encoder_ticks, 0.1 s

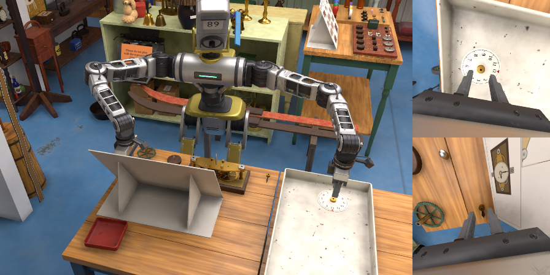R joints 103 48 -114 96 -82 76 -41, 469 -243 47, 0 0 -100, 100 -6 0, 28. L joints 91 67 -94 61 92 -87 -104, 469 536 63, 0 -1 -100, 99 -14 0, 36. Torso joints 309. Base. Camera 1556 278 1049, -79 -16 -59, -19 98 0
3226,2589,754,3143,1112,2912,1582,28,3080,2810,982,2746,3095,1053,866,36,309,0,0,2048

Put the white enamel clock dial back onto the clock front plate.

3226,2588,754,3144,1112,2911,1585,28,3069,2812,982,2750,3094,1067,867,36,309,0,0,2048
